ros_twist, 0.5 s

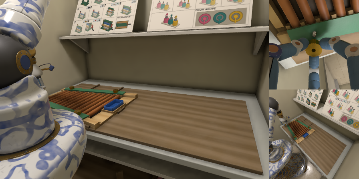R 363 388 876, 0 0 -100, -81 -59 0, 21, tips 0 -18 146, 16 9 146, -17 10 146. Base. Camera -131 -392 1147, 84 43 -32, 44 -90 -5

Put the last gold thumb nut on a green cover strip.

twist: {linear: {x: 0.026, y: -0.013, z: -0.011}, angular: {x: 0.00, y: 0.00, z: 0.00}}
gripper: {position: 0.007}
thumb: {thumb_x: 0.000, thumb_y: 0.000, thumb_z: 0.000}
index: {index_x: 0.000, index_y: 0.000, index_z: 0.000}
middle: {middle_x: 0.000, middle_y: 0.000, middle_z: 0.000}
cmd_vel: {linear: {x: 0.000, y: 0.000}, angular: {z: 0.000}}
